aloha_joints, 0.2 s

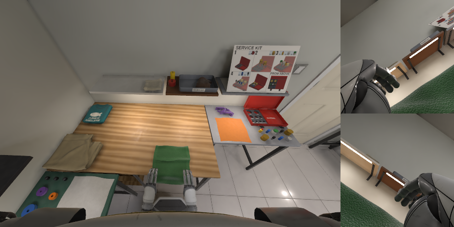R joints -10 13 -55 47 -130 -84 156, 319 -101 3, 91 3 -41, 41 1 91, 82, tips 11 2 133, 25 100 135, 7 100 135, -11 101 131. L joints -7 14 -59 45 -128 -84 158, 330 99 -1, 91 -9 -41, -41 4 -91, 83, tips 10 -1 134, 25 -101 135, 7 -101 135, -12 -101 132. Torso joints 931. Base. Head 0 48. Camera 130 0 848, 67 0 -74, 0 -100 0
[-0.124, 0.250, -1.036, 0.789, -2.238, -1.461, 2.752, 0.81, 0.010, -0.001, 0.134, 0.025, -0.101, 0.135, 0.007, -0.101, 0.135, -0.012, -0.101, 0.132, -0.179, 0.222, -0.966, 0.813, -2.269, -1.466, 2.723, 0.79, 0.011, 0.002, 0.133, 0.025, 0.100, 0.135, 0.007, 0.100, 0.135, -0.011, 0.101, 0.131, 0.931, 0.000, 0.000, 0.000, -0.002, 0.839]

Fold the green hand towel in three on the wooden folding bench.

[-0.136, 0.263, -1.041, 0.821, -2.237, -1.458, 2.738, 0.81, 0.011, -0.001, 0.134, 0.025, -0.101, 0.135, 0.007, -0.100, 0.135, -0.011, -0.101, 0.131, -0.191, 0.232, -0.971, 0.843, -2.268, -1.462, 2.709, 0.79, 0.011, 0.002, 0.133, 0.025, 0.100, 0.135, 0.007, 0.100, 0.135, -0.011, 0.100, 0.131, 0.931, 0.000, 0.000, 0.000, -0.001, 0.839]
